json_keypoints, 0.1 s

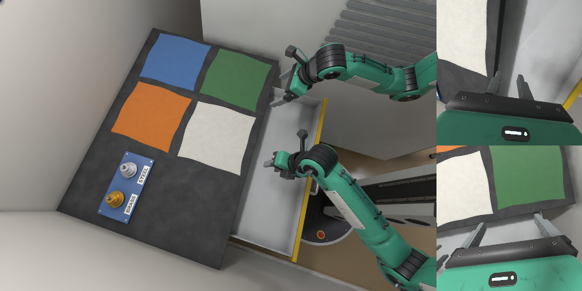R 476 -165 949, 43 1 -90, 1 -100 -1, 110. L 406 92 879, 37 1 -93, -93 -4 -37, 36. Base. Camera 533 299 1606, 10 -28 -96, -93 -36 0
{"right": {"points": [424.2, -167.1, 1056.8, 475.5, -100.5, 949.3, 476.6, -230.5, 947.9]}, "left": {"points": [362.0, 90.1, 990.3, 380.1, 90.5, 868.4, 432.0, 92.9, 888.9]}, "base": [0.0, 0.0, 0.000]}

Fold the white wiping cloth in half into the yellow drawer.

{"right": {"points": [424.1, -167.1, 1056.7, 475.5, -100.6, 949.2, 476.6, -230.6, 947.9]}, "left": {"points": [411.4, 101.4, 996.5, 424.0, 101.8, 874.0, 476.7, 104.2, 892.1]}, "base": [0.1, 0.0, 0.000]}
